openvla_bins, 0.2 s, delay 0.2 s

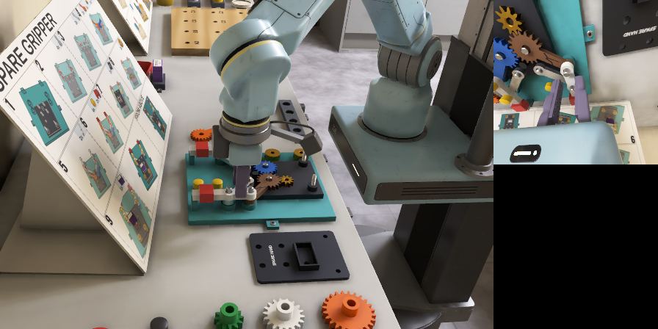R -9 32 736, -7 83 55, 13 56 -82, 20. Camera 1337, 7 -83 -55

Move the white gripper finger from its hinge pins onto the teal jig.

128 129 129 128 128 128 25
